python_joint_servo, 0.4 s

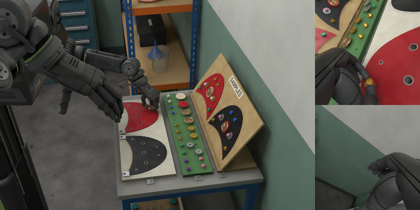R joints 37 122 -8 118 116 -70 20, 365 -389 546, 0 0 -100, 100 0 0, 81, tips 13 -10 103, 18 89 104, 3 90 105, -11 90 102, -24 88 86. L joints -13 39 -5 101 51 -48 -26, 406 305 10, 0 0 -100, -87 49 0, 5, tips 14 -25 91, 15 -49 92, 5 -36 59, -8 -34 53, -18 -33 47. Torso joints 904. Base. Camera 517 -872 923, -5 80 -60, 100 5 -2
right.servo_j([0.648, 2.123, -0.143, 2.052, 2.026, -1.216, 0.356])
right.gripper.move(0.081)
right.move_thumb(0.013, -0.010, 0.103)
right.move_index(0.018, 0.089, 0.104)
right.move_middle(0.003, 0.090, 0.105)
right.move_ring(-0.011, 0.090, 0.102)
right.move_little(-0.024, 0.088, 0.086)
left.servo_j([-0.232, 0.673, -0.085, 1.761, 0.898, -0.832, -0.449])
left.gripper.move(0.005)
left.move_thumb(0.014, -0.025, 0.091)
left.move_index(0.015, -0.049, 0.092)
left.move_middle(0.005, -0.036, 0.059)
left.move_ring(-0.008, -0.034, 0.053)
left.move_little(-0.018, -0.033, 0.047)
torso.move(0.904)
base.move(0.000, 0.000, 0.000)

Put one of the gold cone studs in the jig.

left.servo_j([-0.227, 0.667, -0.093, 1.741, 0.900, -0.819, -0.462])
left.gripper.move(0.002)
left.move_thumb(0.014, -0.026, 0.090)
left.move_index(0.015, -0.047, 0.091)
left.move_little(-0.018, -0.033, 0.048)
